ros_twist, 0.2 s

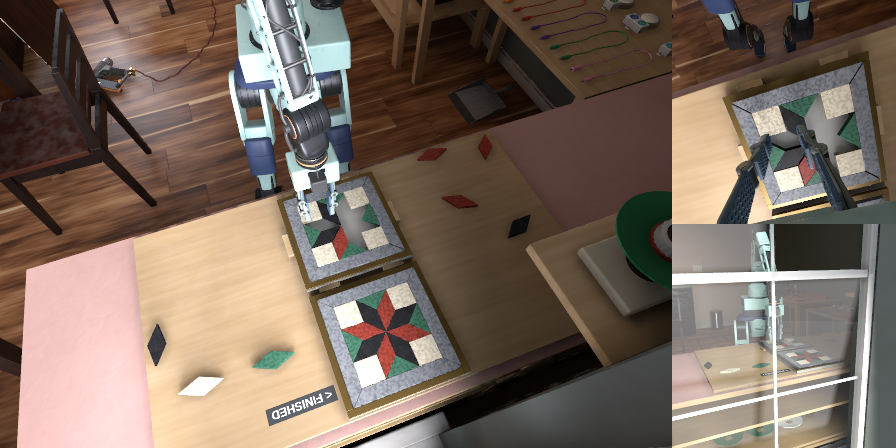R 438 25 72, 2 -1 -100, -14 99 -1, 44. Base. Camera 960 16 870, -51 5 -86, 16 99 -4

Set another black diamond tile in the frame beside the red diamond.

twist: {linear: {x: 0.112, y: -0.181, z: 0.012}, angular: {x: 0.03, y: -0.08, z: -0.23}}
gripper: {position: 0.044}
cmd_vel: {linear: {x: 0.000, y: 0.000}, angular: {z: 0.00}}
